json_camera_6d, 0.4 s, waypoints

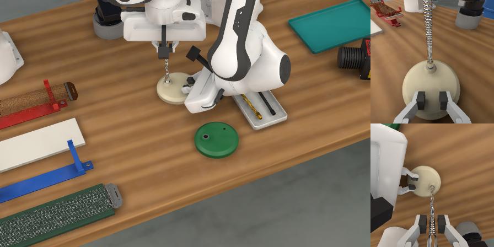R -49 -190 1544, 1 65 76, -100 0 1, 16. L 11 -103 1617, -80 9 60, 37 -71 60, 22. Camera 1188, -2 -65 -76
{"right": {"position": [-0.049, -0.190, 1.544], "rotation": [-0.006, 0.757, -0.653, -1.000, 0.004, 0.013], "gripper": 0.016}, "left": {"position": [0.011, -0.103, 1.617], "rotation": [-0.475, -0.701, -0.531, 0.374, -0.708, 0.600], "gripper": 0.022}}

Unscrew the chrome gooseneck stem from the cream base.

{"right": {"position": [-0.049, -0.190, 1.543], "rotation": [-0.761, 0.498, -0.414, -0.648, -0.569, 0.506], "gripper": 0.017}, "left": {"position": [0.011, -0.101, 1.621], "rotation": [-0.480, -0.699, -0.530, 0.373, -0.709, 0.598], "gripper": 0.022}}
